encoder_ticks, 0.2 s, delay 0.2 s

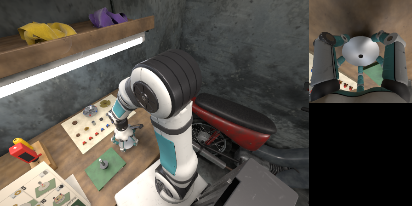R joints -8 6 139 0 34 -94, 397 51 34, 0 0 -100, -22 98 0, 94, tips 0 -54 146, 52 -17 146, 33 45 146, -32 45 146, -51 -17 146. Torso joints 632. Base. Camera 6 138 730, 56 -43 -71, -61 -79 0
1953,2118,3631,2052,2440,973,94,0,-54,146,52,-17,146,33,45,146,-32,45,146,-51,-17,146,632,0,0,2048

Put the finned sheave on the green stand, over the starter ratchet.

1869,2021,3622,2051,2546,1059,79,0,-33,142,24,-8,139,15,19,139,-14,19,139,-23,-7,139,632,0,0,2048
